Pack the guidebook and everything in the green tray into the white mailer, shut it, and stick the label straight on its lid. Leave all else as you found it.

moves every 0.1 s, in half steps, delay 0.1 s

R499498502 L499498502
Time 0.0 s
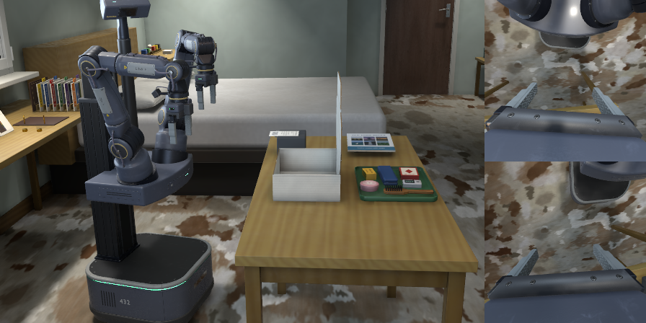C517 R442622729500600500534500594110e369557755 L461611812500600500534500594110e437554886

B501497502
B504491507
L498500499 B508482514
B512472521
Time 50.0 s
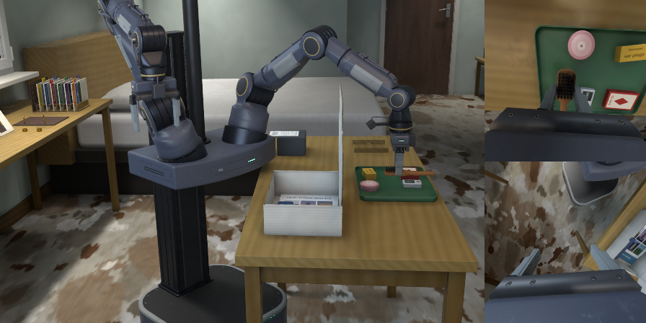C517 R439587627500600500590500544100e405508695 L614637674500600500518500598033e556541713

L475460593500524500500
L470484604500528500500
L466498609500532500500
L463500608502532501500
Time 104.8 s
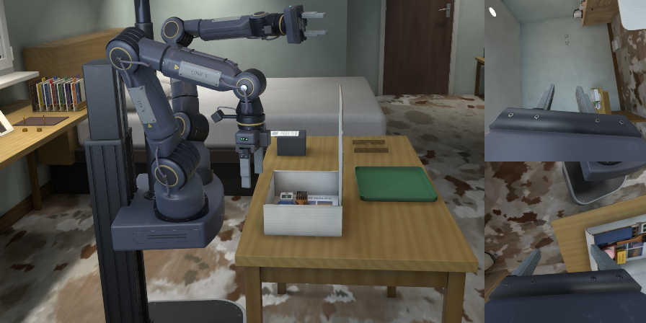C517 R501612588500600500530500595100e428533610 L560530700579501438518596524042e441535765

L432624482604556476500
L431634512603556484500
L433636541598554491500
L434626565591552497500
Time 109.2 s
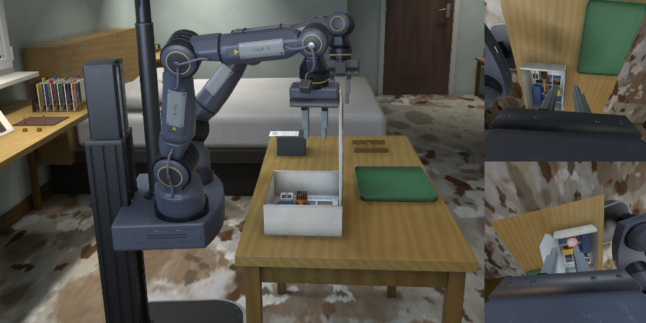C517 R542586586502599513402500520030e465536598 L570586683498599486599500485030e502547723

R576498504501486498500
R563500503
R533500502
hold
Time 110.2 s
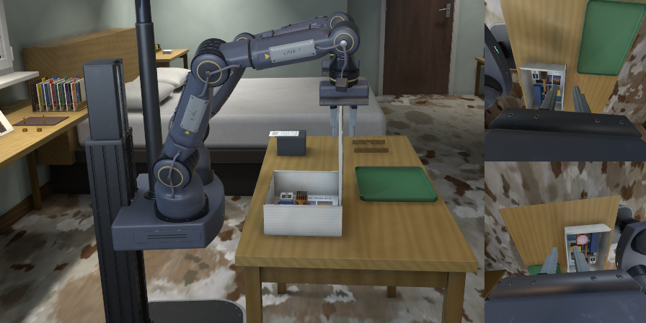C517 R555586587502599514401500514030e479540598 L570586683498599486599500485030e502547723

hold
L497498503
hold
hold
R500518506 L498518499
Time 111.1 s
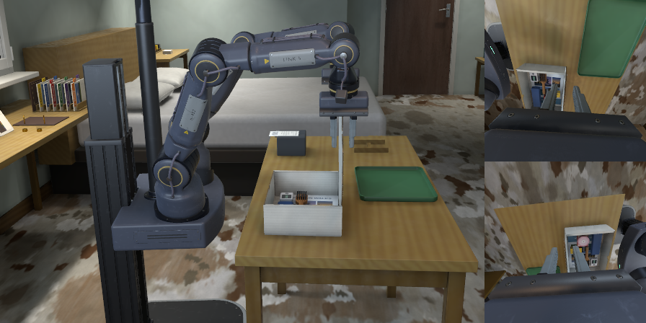C517 R556596589502599514401500514030e478540597 L569595683498599486599500485030e501546725

R499538508 L497538497501498498500
R498522506500500500500 L499522497
hold
hold
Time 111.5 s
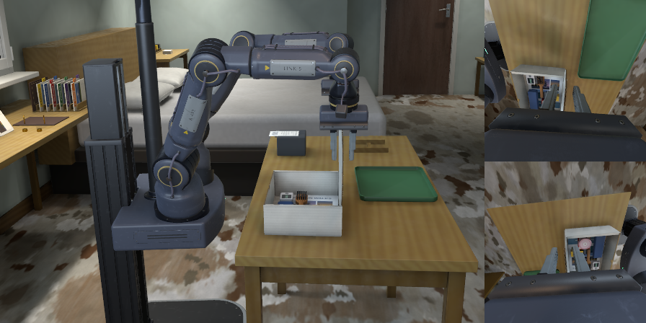C517 R556601589502599514401500514030e478540597 L569601682498599487599500486030e500546725

R499498502500500500470 L497498503498500499470
hold
hold
hold
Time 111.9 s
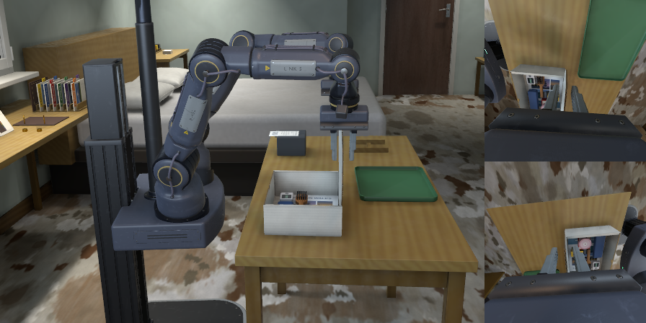C517 R556601589502599514401500514024e478540597 L569601682499599486599499486016e500545726

hold
hold
R497496503500502500500 L497498501500498500500
R490498503500516500500 L491498501500486500500
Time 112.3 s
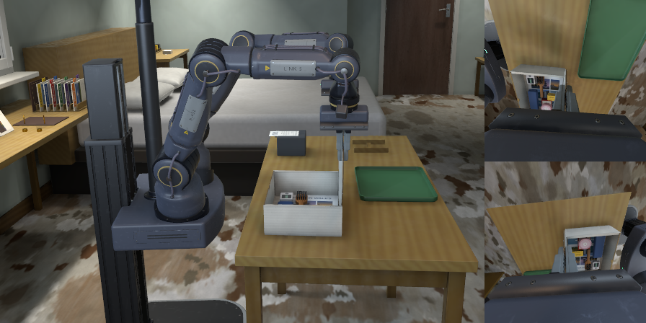C517 R556601589502599514401500514002e478540597 L569601682498599486599500486002e500545726

R485498505500530500500 L484498502500472500500
R481498505500536500500 L480498501500464500500
R482498508500538500500 L480498501500462500500
R482498508500538500500 L481498499500462500500
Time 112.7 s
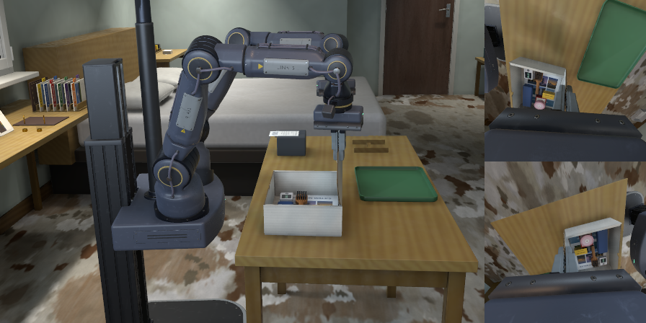C517 R553601590505599513406500535002e474539598 L567601682501599486600500507002e497543727

R483498511500538500500 L481498499500462500500
R483496511499538502500 L482498497500462500500
R485496511499536502500 L482498495500462500500
R484496513499538502500 L482498495500462500500
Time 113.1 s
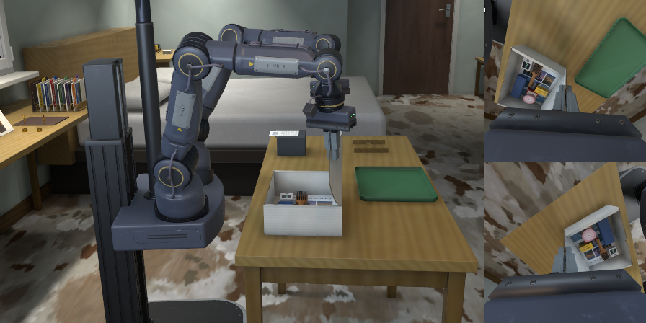C517 R550601592508599511419500559002e469536599 L563601681505599487594500534002e492540727

R484498513500538500500 L483498494500462500500
R485498516500538500500 L483498494500462500500
R487498516500538500500 L484498492500462500500
R489496517499538502500 L484498492500462500500
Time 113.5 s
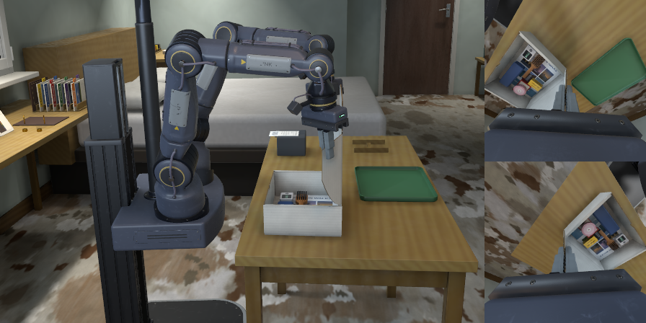C517 R548601594511599509439500579002e464535600 L560601680509599488581500558002e487537726

R489496517499538502500 L485498490500462500500
R489498517500536500500 L487498489500462500500
R489498517500536500500 L487498489500462500500
R493498519500536500500 L487498489500462500500
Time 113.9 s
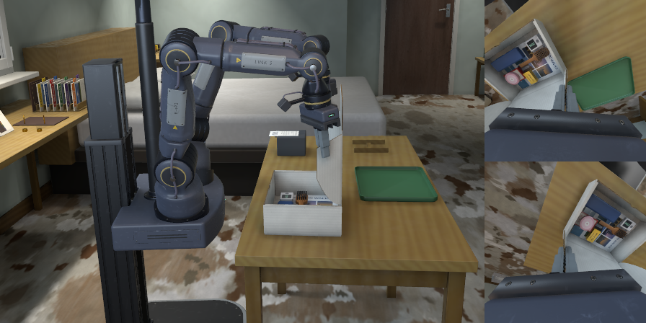C517 R545601598513599505465500594002e460534601 L557601677512599492559500580002e484536723

R495498519500538500500 L490498487500462500500
R495498519500538500500 L491498486500464500500
R495498519500538500500 L492498486500464500500
R497498520500536500500 L492498486500462500500
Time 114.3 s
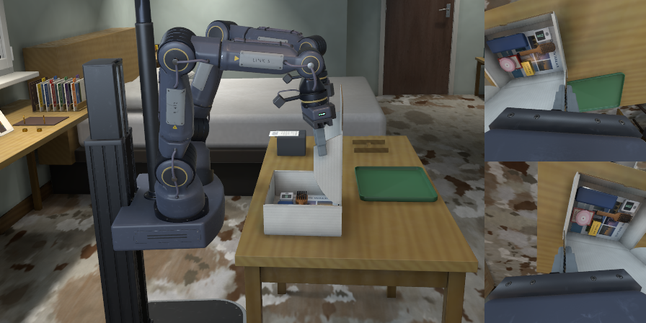C517 R545601601514599501493500600002e458533602 L555601673513599495535500594002e482535719

R499498519500536500500 L493498484500464500500e493502469
R499498519500536500500 L495498485500464500500
R497498518501534498500 L492500486499466497500
R488502515499522491500 L483504494497478490500
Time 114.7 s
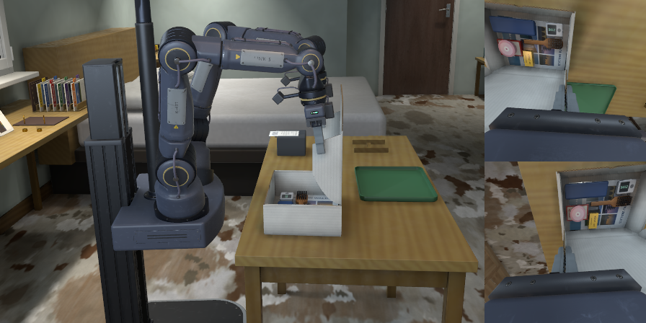C517 R545601605514599497520500598002e459533602 L554601670515599499509500600002e480536714

R475508510498508482500 L473510503497492480500
R465514508496500473500 L466514506496498473500
R461518506495500468500 L460520508496500466500
R461522506495500468500 L463522507496500466500
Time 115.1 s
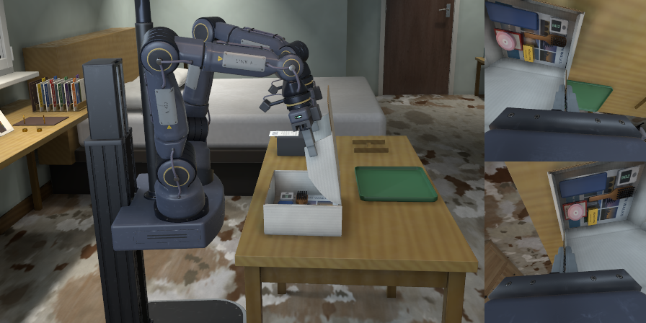C517 R539604606529595494523499597002e448533601 L549604670530595497505502600002e472532717

R464524505495500468500 L465524508496500466500
R464526505495500468500 L465526508495500468500
R464528505495502468500 L465530508497500469500
R466530504496502466500 L466532506495498468500
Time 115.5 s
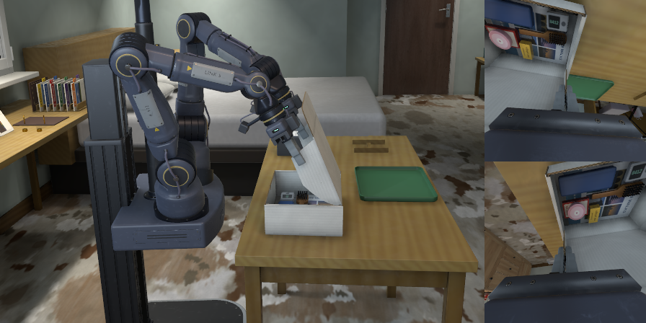C517 R532609607552585491522497598002e430535601 L542609672553584493507504600002e459529724

R469530503497502469500 L470532506495498468500
R475526503497502475500 L477526504497498475500
R481520504498500482500 L483520504498498482500
R492510503499500491500 L490510503
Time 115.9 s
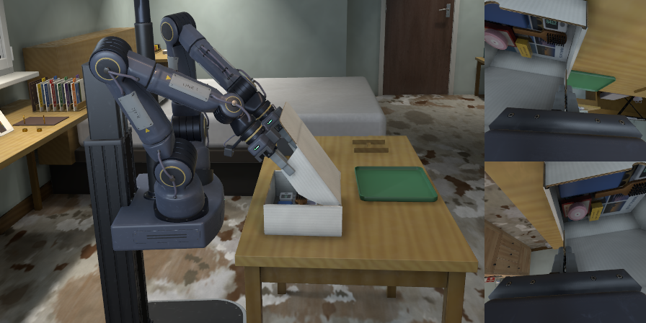C517 R527615608569571488521495598002e418538605 L536616672570571491508505600002e447529719

R497504503
L499500502
L499500502500500500500
hold
hold
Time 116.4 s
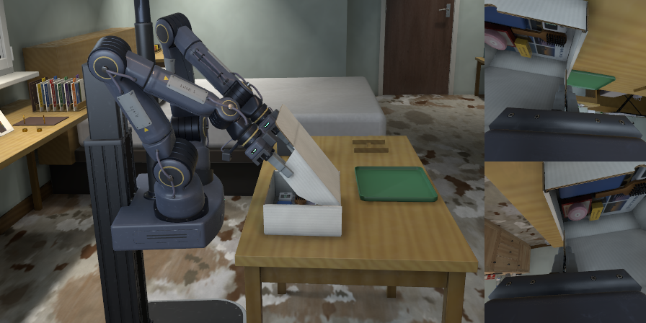C517 R526616608571569488521495598002e416537607 L535616672572569491508505600002e443529716

L499500502500500500522
hold
hold
hold
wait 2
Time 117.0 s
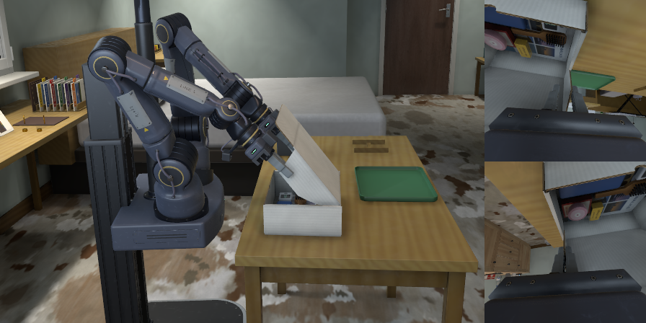C517 R526616608571569488521495598002e416537607 L535617672572569491508505600024e443529716

R499500502 L497494503
L478476507499498504500
L460458515495496507500
L462460531490494515500
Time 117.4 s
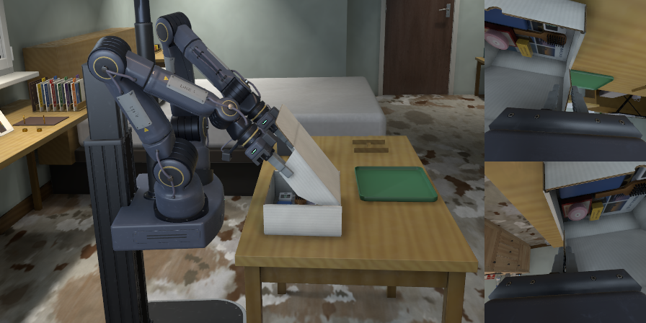C517 R526616608571569488521495598002e416537607 L532613673571570491507506600024e443529720

L478476545484490526500
L491488552480488531500
L494492554480488531500
L496492550480490531500
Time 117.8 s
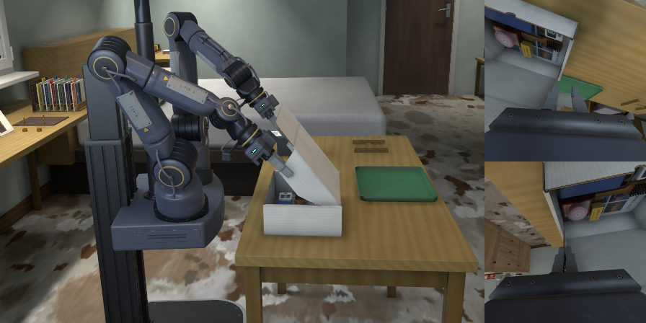C517 R526616608571569488521495598002e416538607 L528608684556582485496521598024e448529746

L498490549480488531500
L499488540478488530500
L502484529478488530500
L505482515480490531500
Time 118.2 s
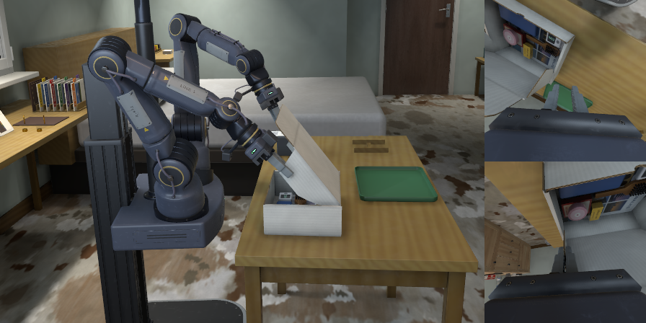C517 R526616608571569488521495598002e416537607 L528606691540588476484533593024e449531755

L507480503478492528500
L505482493475494527500
L502484490471496525500
L501488487468498522500
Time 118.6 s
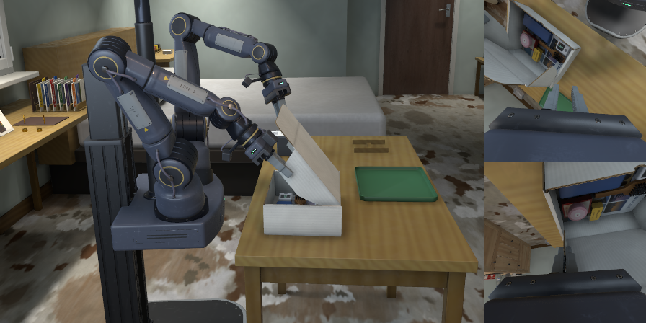C517 R526616608571569488521495598002e416538607 L529602692523590462471544585024e450531754

L499488487467498519500
L499488487469498520500
L499488487468500522500
L499488487468500522500
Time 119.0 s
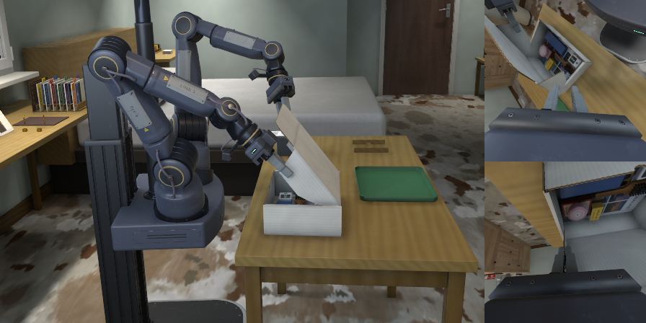C517 R526616608571569488521495598002e416538607 L529600689510581442462557573024e452530750

L499486487466498521500
L499484487466498521500
L498484489468500522500e529498470
L500484489469500520500
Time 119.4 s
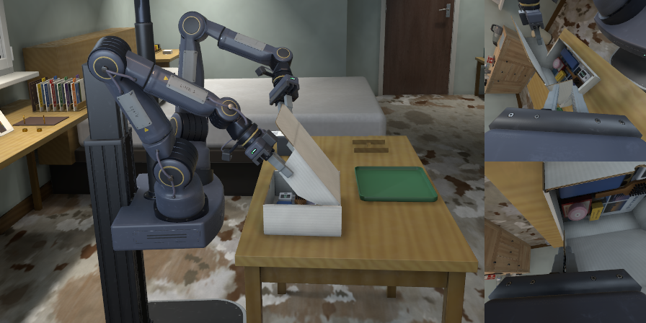C517 R526616608571570488521495598002e416538607 L529597686498563422450567555024e459529744

L501484487469498520500
L500484489466498521500
L500484489466500521500
L502484490468500522500
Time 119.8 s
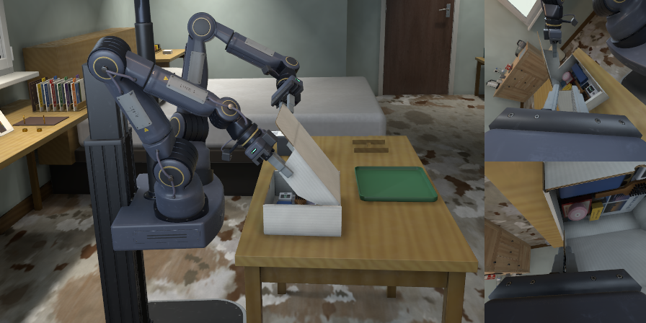C517 R526616608571570488521495598002e416538607 L529593683491541409439570538024e467530740

L502482490468500522500
L501482492466498521500
L501484492467498519500
L501482492469500520500
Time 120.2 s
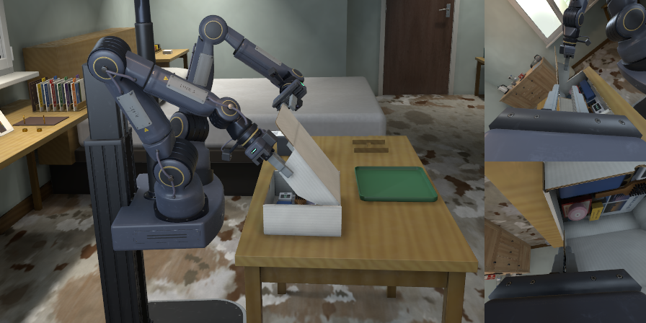C517 R526616608571570488521495598002e416538607 L530590681487517402428567521024e476532737

L501484487471500519500
L497488469480500514500e523508479
L493494450489500506500
L488496442
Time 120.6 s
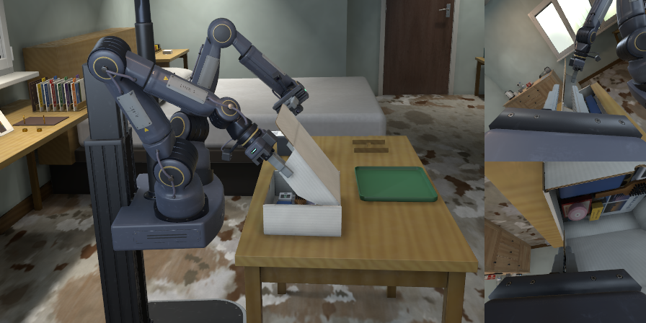C517 R526616608571570488521495598002e416538607 L530587675486500401422562511024e481534733

L490500449
L494500470
hold
hold
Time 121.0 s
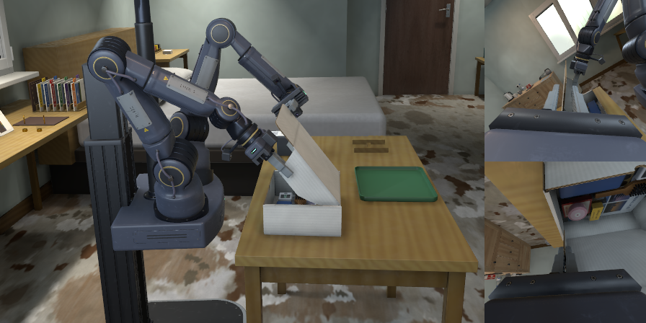C517 R526616608571570488521495598002e416538607 L529587667486500401422561511024e480534731

R499500502500500500522 L497498501500500500476
hold
hold
hold
L499500502
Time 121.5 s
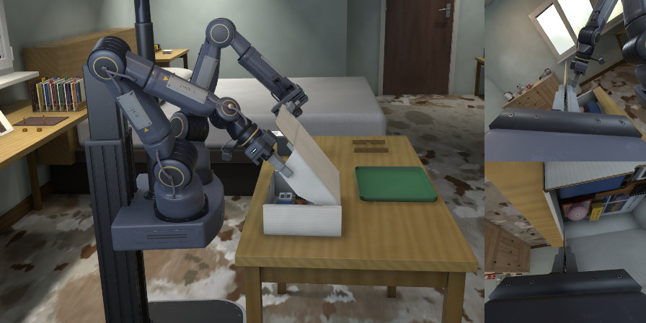C517 R526616608571569488521495598002e416538607 L529587667486500401422561511003e480534731

hold
hold
hold
hold
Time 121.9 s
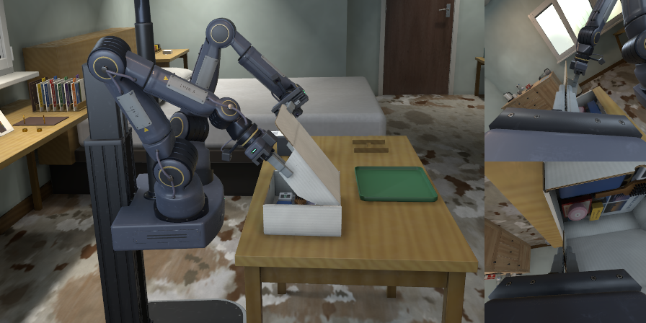C517 R526616608571569488521495598012e416538607 L529587667486500401422562512002e480534731

hold
hold
hold
R477476500500498500500
R456456496499494502500
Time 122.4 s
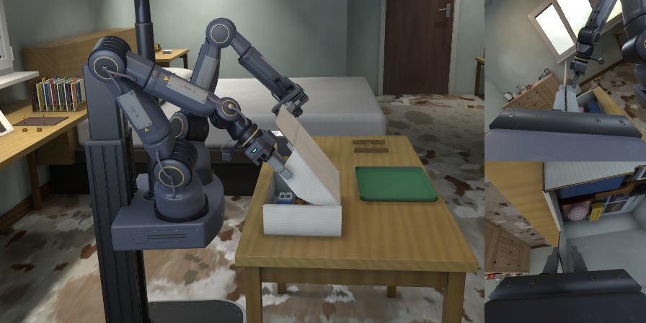C517 R526616608571570488521495598024e416538607 L529587667485500401422562512002e480534731

R455456483493484506500
R470472467487474510500 L499500502498498499500
R478484457484468513500 L494506504497498490500
R483490455484468513500 L488512504495498479500
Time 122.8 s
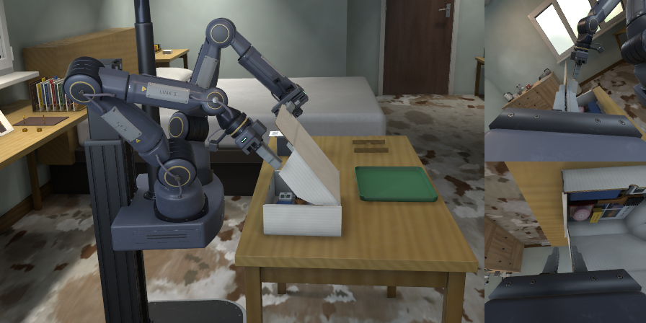C517 R517608602568573495504503600024e401551596 L528588667486500401424564511002e480534732

R485492456484468513500 L483516504494498470500
R486492458484468513540 L481518505494498466500
R490492466485470511540 L481520505495498464500e501500496
R492490477485472511540 L481522505493498463500e502500494
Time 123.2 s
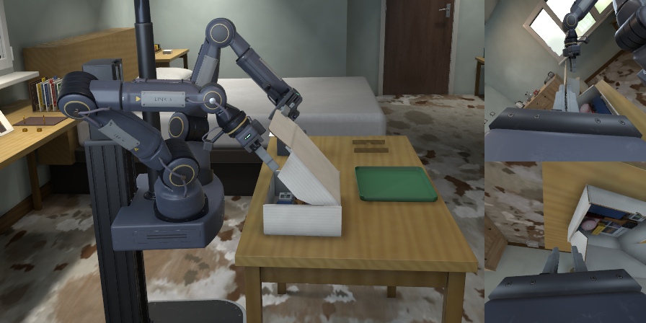C517 R515607594562578501483512598024e400556590 L525591668486500401438578509002e480534732

R494490489486474509540 L481522504494498461500
R496490499487476510540 L485522505494498461500
R500490506487478510540 L486522503494498461500
R500490511488478508538 L488524504494498461500
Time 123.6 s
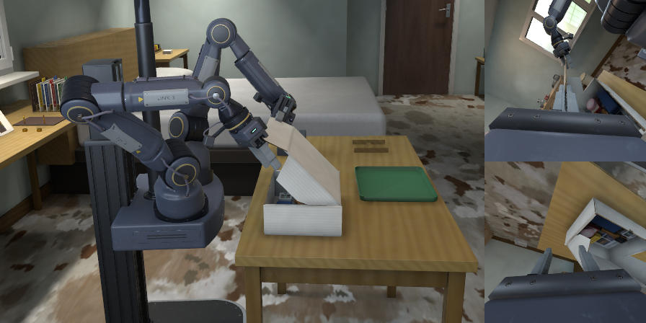C517 R514605592555583505463519591060e403558585 L521596668486500401461592506002e481534732

R499490513490478509500 L488524504494498461500
R500490511490478509500 L488524504494498461500
R500488511488478508500 L490524503494498461500e518508488
R500488511488476508500e523496485 L492524503494500461500
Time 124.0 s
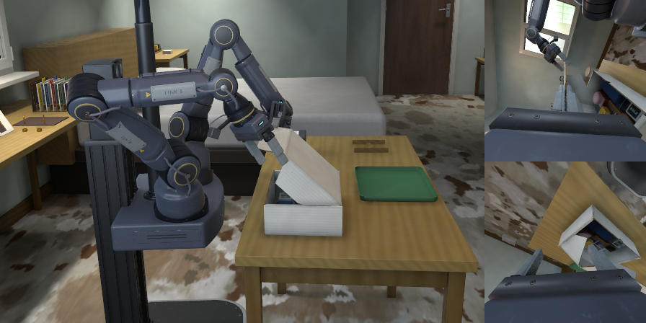C517 R514603594549587507448523582090e407556583 L518601669486500401487599502002e483535731

R500488511490476509500 L492524503494500461500
R500490511490478509500 L493526502494500461500
R499490513488478508500 L493524502493500463500
R501490515488478508500 L495526502494500461500
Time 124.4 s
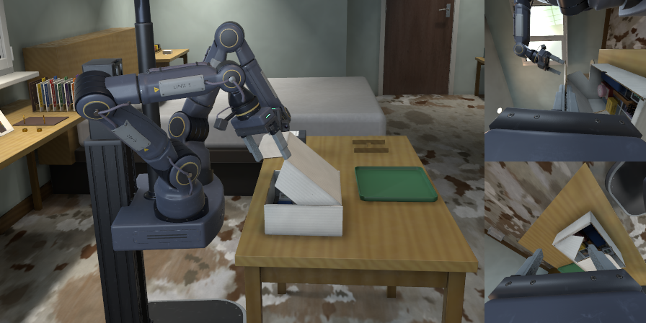C517 R514601596541591507431525568090e413554580 L517607669486500401518598498002e488538729

R500494522488478508500 L497524501494500461500
R501498530490478509500 L497524501493500463500
R503502542490476509500 L497524501493500463500e525516484
R503508553487476510500 L497524501494500461500
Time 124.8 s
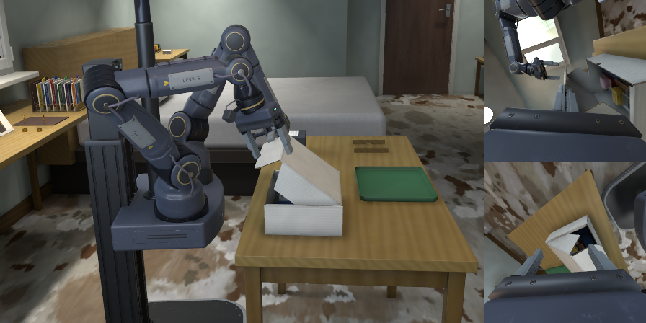C517 R515600601534594506421525556090e417552580 L516611669486500401541591494002e492540728

R504512562488478508500 L500522500494500461500
R507516571490478509500 L502522501494500461500
R507516576490476509500 L502520501494500461500
R505516575490476509500 L502520501495500464500
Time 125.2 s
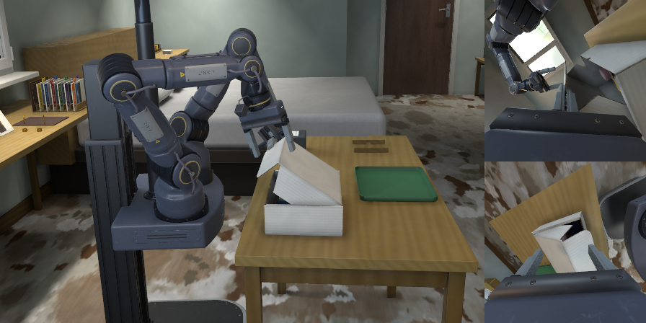C517 R516603614527596504411523539090e426546583 L517616669487500401564576491002e497543725

R505516575488478508500 L502518501495500468500
R506518573490478509500 L500512500496500477500e515512489
R505526571491480507500 L500506500497500486500
R505534560493482506500
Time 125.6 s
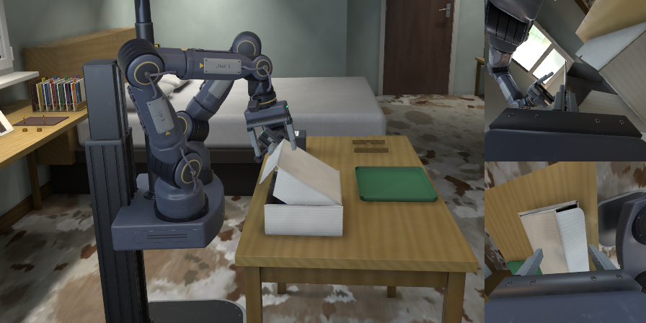C517 R518608631519598499404519520090e440537593 L517620669487500401578561489002e501546724

R502542539496488505500
R500540517497494501500
R498526506
hold
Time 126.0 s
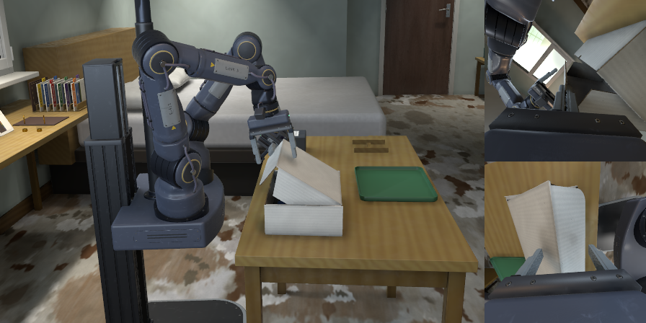C517 R518616637518598498403518514090e445534598 L517620669487500401578561489002e501546724

R498500499
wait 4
L498498499
hold
hold
L494494500501500509518
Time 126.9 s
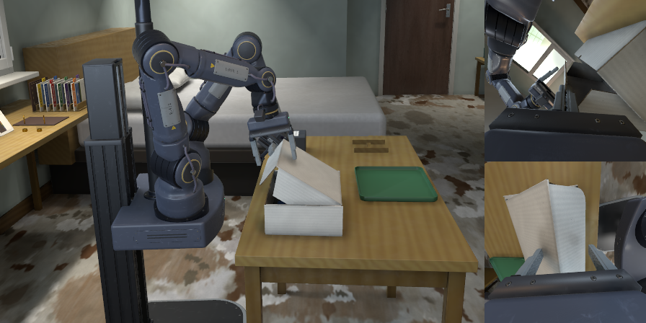C517 R518616637518598498403518514090e445534598 L517620669487500401578561489002e501546724

L492490499503500520500
L489488500504500529500
L488488504504502534500
L490490520503502531500
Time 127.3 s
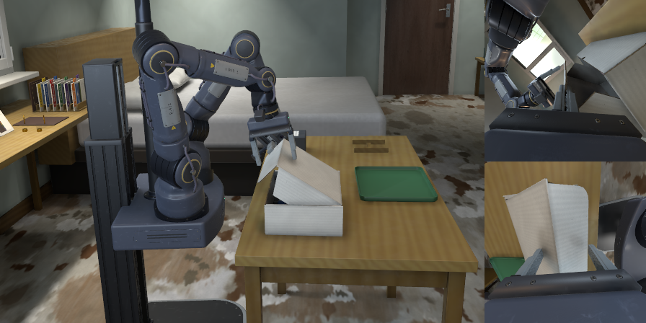C517 R518616637518598498403518514090e445534598 L516618669487500401567574491002e498544725

L496492539503500525500
L510494562505502508500e495496524
L526494572508504495500e495498524
L536494550515508482500
